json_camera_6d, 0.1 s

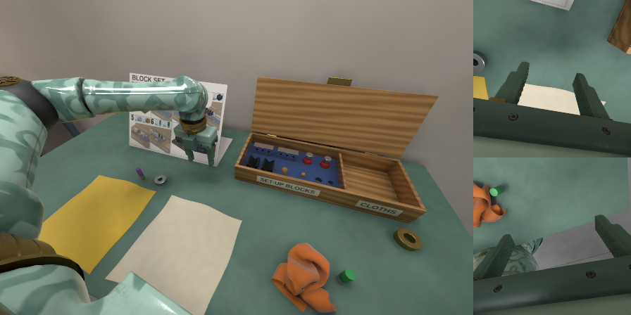R 352 181 155, 0 73 68, 90 30 -32, 110. L -113 8 546, 0 74 68, 95 22 -24, 61. Base. Head 26 43. Camera 1345, 0 -73 -68
{"right": {"position": [0.352, 0.181, 0.155], "rotation": [0.434, -0.613, 0.660, 0.901, 0.297, -0.317], "gripper": 0.110}, "left": {"position": [-0.113, 0.008, 0.546], "rotation": [0.321, -0.641, 0.697, 0.947, 0.217, -0.236], "gripper": 0.061}, "base": [0.000, 0.000, 0.000], "head": [0.449, 0.750]}

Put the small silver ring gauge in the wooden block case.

{"right": {"position": [0.352, 0.181, 0.155], "rotation": [0.434, -0.614, 0.659, 0.901, 0.296, -0.318], "gripper": 0.110}, "left": {"position": [-0.161, 0.013, 0.542], "rotation": [0.321, -0.633, 0.705, 0.947, 0.221, -0.232], "gripper": 0.065}, "base": [0.000, 0.000, 0.000], "head": [0.446, 0.749]}
